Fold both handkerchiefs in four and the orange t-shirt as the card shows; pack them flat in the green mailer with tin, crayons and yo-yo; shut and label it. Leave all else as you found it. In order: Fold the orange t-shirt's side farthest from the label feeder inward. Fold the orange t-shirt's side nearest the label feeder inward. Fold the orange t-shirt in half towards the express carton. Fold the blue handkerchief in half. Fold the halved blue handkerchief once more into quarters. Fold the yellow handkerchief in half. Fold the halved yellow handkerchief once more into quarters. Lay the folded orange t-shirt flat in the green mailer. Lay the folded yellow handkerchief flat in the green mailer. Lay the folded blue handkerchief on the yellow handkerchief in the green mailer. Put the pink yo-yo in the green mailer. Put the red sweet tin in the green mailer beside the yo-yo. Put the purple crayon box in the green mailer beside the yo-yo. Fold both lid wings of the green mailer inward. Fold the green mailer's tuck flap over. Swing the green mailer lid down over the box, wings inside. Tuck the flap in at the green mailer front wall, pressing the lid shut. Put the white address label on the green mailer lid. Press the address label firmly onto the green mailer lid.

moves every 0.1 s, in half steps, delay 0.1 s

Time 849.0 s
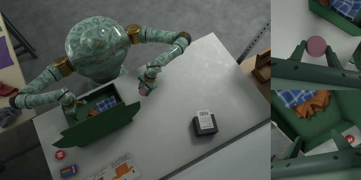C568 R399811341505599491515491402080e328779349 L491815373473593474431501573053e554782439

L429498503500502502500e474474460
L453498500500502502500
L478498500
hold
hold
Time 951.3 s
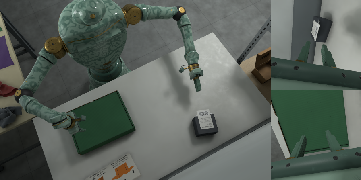C568 R408812322523596512541501409052e337775354 L579826374515524404496597523028e553793495

L506528444486502499500
L505524440485502497500
L506522442487502496500
L506514446489500498497
L506508456494498499497
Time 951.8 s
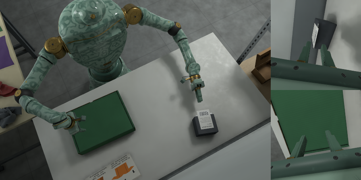C568 R408812322523596512541501409052e337775354 L581833359513511401499599511028e546811479

L504502469496498501500
L501500484498500500500
hold
L500500500
hold
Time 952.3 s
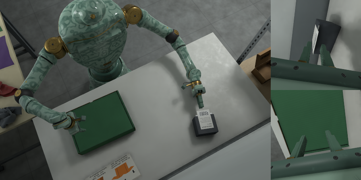C568 R408812322523596512541501409052e337775354 L581834351513507401499600507025e543815470

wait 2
L502498491
L503498481498500498493
L505500471
L506500466498500500500
L505498471
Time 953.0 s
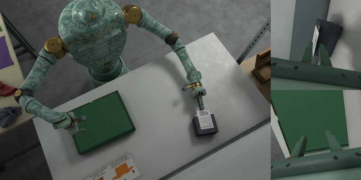C568 R408812322523596512541501409052e337775354 L582834347513506401499600506018e542815465

L503498481498498500500
L502500491
L500498498500500500497
L500498500500500500497
L500498502
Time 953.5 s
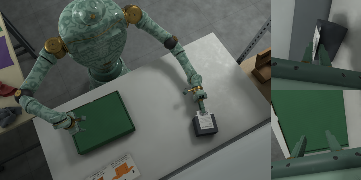C568 R408812322523596512541501409052e337775354 L583835343514505401499600505015e540815458

hold
hold
hold
L500500500500500500495
hold
L498498500500500500497
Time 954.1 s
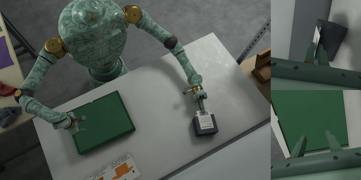C568 R408812322523596512541501409052e337775354 L583835343514505401499600505010e540815458

hold
L500498502500500500497
hold
hold
hold
